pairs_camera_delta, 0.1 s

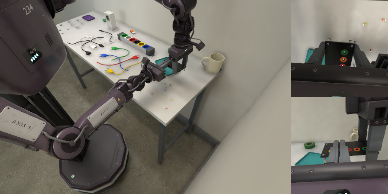R 112 -174 753, 75 -54 39, 66 50 -56, 2. L 167 -141 737, 9 68 73, -75 53 -40, 59. Camera 1416, -5 -64 -77

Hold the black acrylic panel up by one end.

R: position x=+0 y=+1 z=+1 rotation rx=-0.1 ry=+0.0 rz=+0.1 grip=+1 | L: position x=+0 y=+0 z=+0 rotation rx=+0.1 ry=+0.0 rz=+0.1 grip=-10
